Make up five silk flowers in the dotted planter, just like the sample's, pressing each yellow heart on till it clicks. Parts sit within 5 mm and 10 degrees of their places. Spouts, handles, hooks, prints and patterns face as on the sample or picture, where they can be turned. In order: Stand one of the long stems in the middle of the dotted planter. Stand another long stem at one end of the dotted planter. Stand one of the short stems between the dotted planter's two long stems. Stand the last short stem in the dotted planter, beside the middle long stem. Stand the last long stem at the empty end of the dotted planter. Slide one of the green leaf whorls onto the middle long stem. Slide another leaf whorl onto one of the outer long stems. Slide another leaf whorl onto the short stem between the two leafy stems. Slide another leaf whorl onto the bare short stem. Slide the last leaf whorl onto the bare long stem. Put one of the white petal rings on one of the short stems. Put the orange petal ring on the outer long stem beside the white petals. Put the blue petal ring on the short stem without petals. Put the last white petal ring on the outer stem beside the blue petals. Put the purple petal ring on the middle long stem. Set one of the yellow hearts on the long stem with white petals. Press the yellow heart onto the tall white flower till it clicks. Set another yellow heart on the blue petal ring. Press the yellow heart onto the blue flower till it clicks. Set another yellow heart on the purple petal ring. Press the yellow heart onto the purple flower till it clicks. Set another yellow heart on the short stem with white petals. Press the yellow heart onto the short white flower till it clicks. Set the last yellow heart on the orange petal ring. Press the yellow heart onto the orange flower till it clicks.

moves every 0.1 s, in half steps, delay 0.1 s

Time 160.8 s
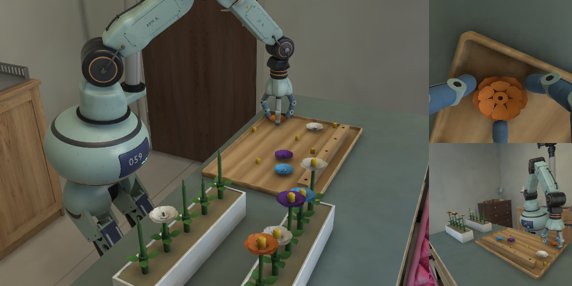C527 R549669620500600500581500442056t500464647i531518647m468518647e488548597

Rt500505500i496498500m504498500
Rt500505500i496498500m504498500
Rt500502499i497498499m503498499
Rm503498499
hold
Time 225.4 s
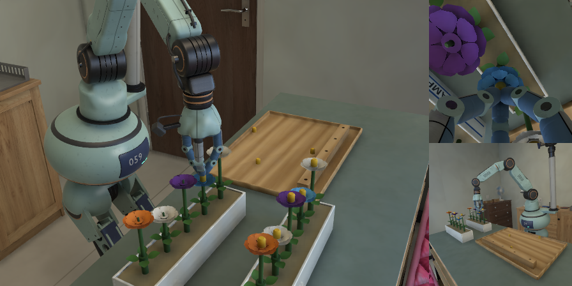C527 R489628467500600500507500600000t500492647i506504648m493504647e449528534

R498532500t500507496i491495494m509495495
R500536500
R500540500t500506497
R500540500
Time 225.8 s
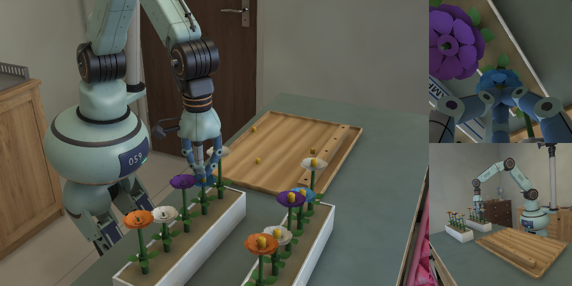C527 R489629467501600499507501600000t500494646i506505647m493504647e449529534

R500536500
R500514500
R500488500
R500462500
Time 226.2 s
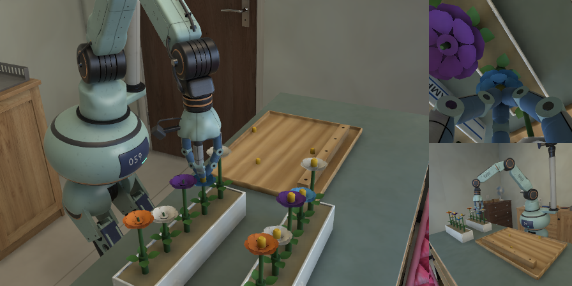C527 R489629467501600500507500600000t500493646i506505647m493504647e449529534

R500446500i491494495
R498460500t500507496i490493494m510494494
Rt500508496i489493493m511494493
Rt500509496i487492493m512493493
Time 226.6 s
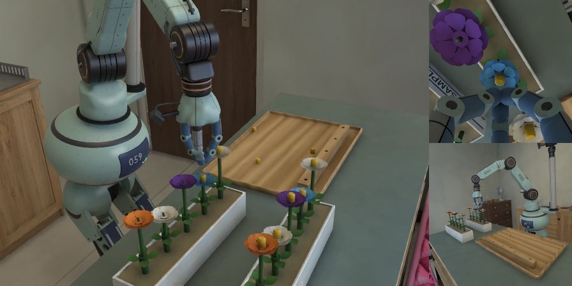C527 R489621467500600500507500600000t500493646i506504647m493504647e447527536

Rt500509495i487492492m512493492
R504496502
R516476502t500504497i493496495m507496495
R530458506t500495499i503501498m497502498
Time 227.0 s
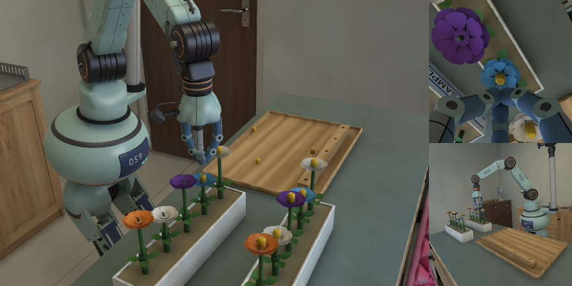C527 R490620467500600500507500600000t500493646i505504647m494503647e447526536

R548460531t500488500i511506500m490506500
R561474559t500488500i511506500
R561500581500498500500t500492501
R553522591i504502500
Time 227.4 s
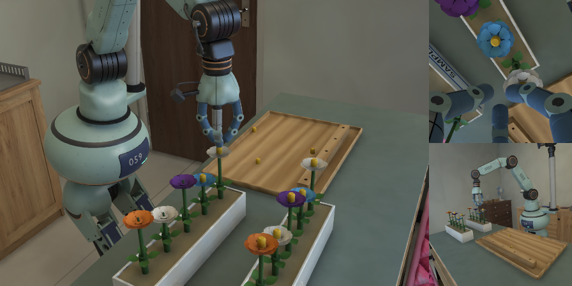C527 R501613476500600499507501600018t500482646i514508646m485508646e449525540

R545536593
R539546591502498500500
R537550592
R535554592t500501500
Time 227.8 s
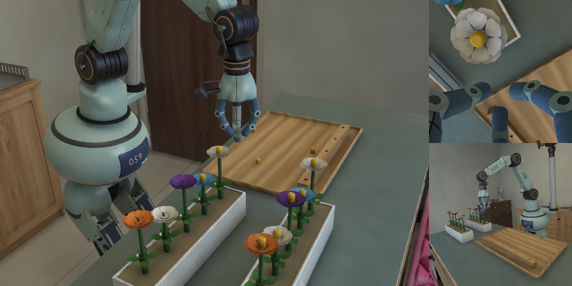C527 R510621496500600500505500600022t500480647i517509646m484509647e452522549

R533556590
R531560590500498500500
R529562588
R527562586
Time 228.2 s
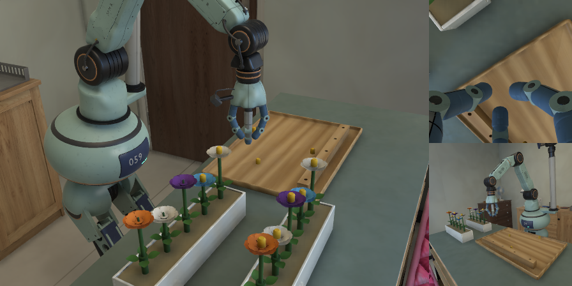C527 R517632514500600499505501600022t500481647i517509646m483509647e456523554

R525564588502498498500
R525564586
R523566582
R523568578
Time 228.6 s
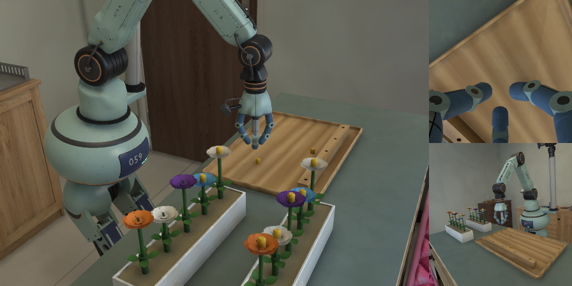C527 R522646533500600500503500600022t500481647i517509646m483509647e463526558

R517560560
R511546542500498500500
R504526520
R502508506
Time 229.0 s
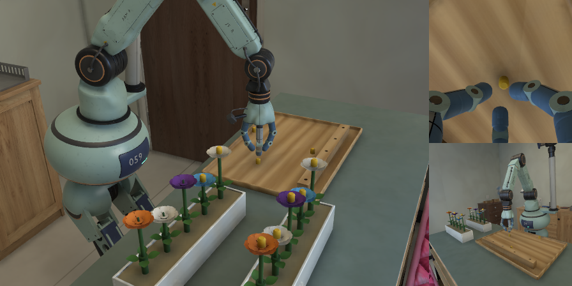C527 R526660547500600499502501600022t500481647i517509646m483509647e471531561

hold
hold
R498506502502500500500
R496512504
R498524502
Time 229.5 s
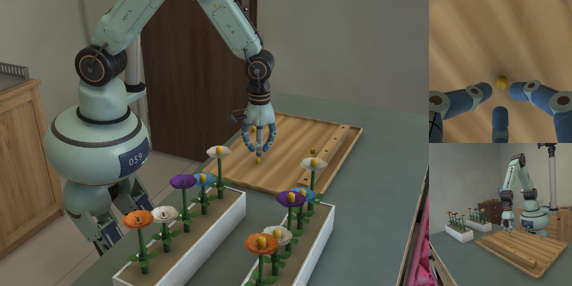C527 R526661547500600500503500600022t500481647i517509646m483509647e472531561

R500532500
R500530500
R500522500
R500512500
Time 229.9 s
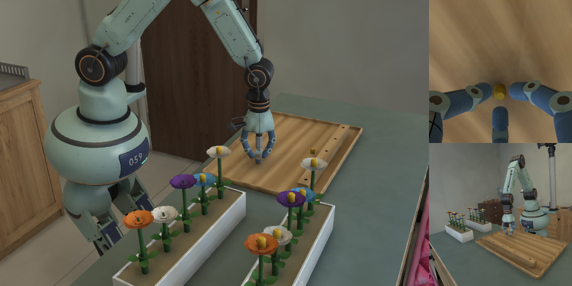C527 R526666548500600500503500600022t500481647i517509646m483509647e475535560

hold
hold
Rt500505500i496498500m505498500
hold
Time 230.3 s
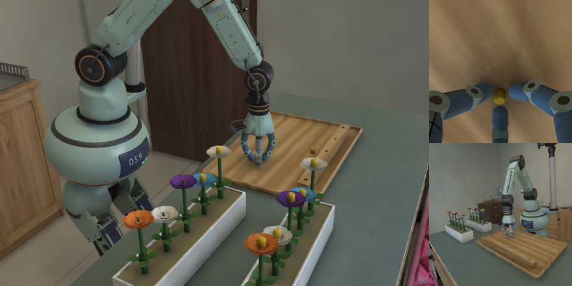C527 R526668548500600500503500600022t500481647i517509646m484509647e476535560

Rt500505500i496498500m505497500
Rt500505500i496498500m505497500
Rt500505500i496498500m505497500
Rt500501499i499499499m502499498
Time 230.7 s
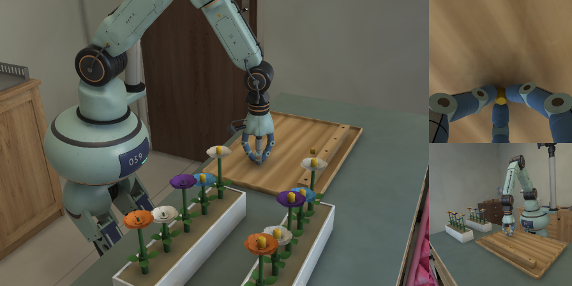C527 R526668548500600500503500600011t500487647i513507647m488507648e476535560

Rt500504498i495497497m506496496
Rt500504497
R498496500m505497497
R494476500
